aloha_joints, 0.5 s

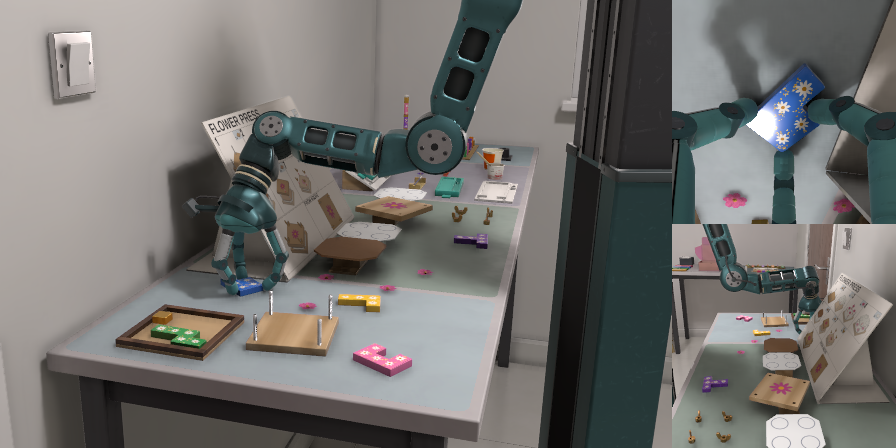R joints 13 10 88 36 -80 115, 471 -22 17, 0 0 -100, -62 -78 0, 47, tips 0 -33 152, 27 15 152, -28 16 152. Torso joints 766. Base. Camera 342 1133 449, -1 -96 -28, -100 1 1
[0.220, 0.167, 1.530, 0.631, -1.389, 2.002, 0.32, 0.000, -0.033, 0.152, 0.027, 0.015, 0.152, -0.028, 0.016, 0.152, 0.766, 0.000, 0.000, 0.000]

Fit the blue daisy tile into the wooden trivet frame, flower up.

[0.204, 0.163, 1.593, 0.628, -1.405, 2.028, 0.22, 0.000, -0.019, 0.147, 0.011, 0.006, 0.145, -0.011, 0.006, 0.145, 0.766, 0.000, 0.000, 0.000]
